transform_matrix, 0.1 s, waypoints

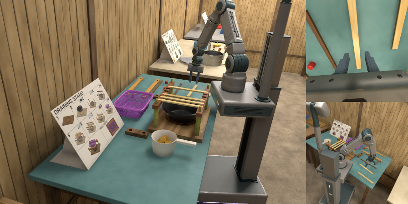R 259 -305 82, 7 16 -98, -92 38 0, 38. Base. Camera 552 1534 771, 0 -90 -43, -100 -2 4
matrix: -0.375 -0.925 0.067 0.259 -0.910 0.381 0.163 -0.305 -0.177 0.000 -0.984 0.082; gripper: 0.038
base: 0.000 0.000 0.000

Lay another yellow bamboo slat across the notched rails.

matrix: -0.381 -0.923 0.062 0.261 -0.909 0.386 0.159 -0.305 -0.171 0.004 -0.985 0.035
